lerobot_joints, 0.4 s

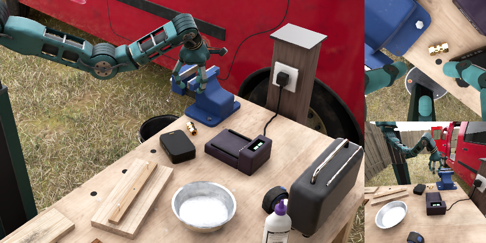R joints -36 59 62 32 -96 134, 521 394 1112, 0 -2 -100, 6 -100 2, 53, tips 0 -36 153, 30 17 153, -30 17 153. Torso joints 755. Camera 1209 -797 1980, -42 68 -60, 85 53 0
{"j1.pos": -36.3, "j2.pos": 58.6, "j3.pos": 62.0, "j4.pos": 32.2, "j5.pos": -95.9, "j6.pos": 133.6, "grip.pos": 36, "thumb_x.pos": 0.0, "thumb_y.pos": -35.5, "thumb_z.pos": 152.7, "index_x.pos": 29.9, "index_y.pos": 17.3, "index_z.pos": 152.7, "middle_x.pos": -30.3, "middle_y.pos": 17.5, "middle_z.pos": 152.6, "t1.pos": 754.9}

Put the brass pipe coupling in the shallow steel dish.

{"j1.pos": -33.6, "j2.pos": 53.8, "j3.pos": 70.1, "j4.pos": 25.9, "j5.pos": -92.5, "j6.pos": 145.8, "grip.pos": 36, "thumb_x.pos": 0.0, "thumb_y.pos": -35.3, "thumb_z.pos": 152.8, "index_x.pos": 30.2, "index_y.pos": 17.3, "index_z.pos": 152.9, "middle_x.pos": -30.2, "middle_y.pos": 17.3, "middle_z.pos": 152.9, "t1.pos": 754.8}
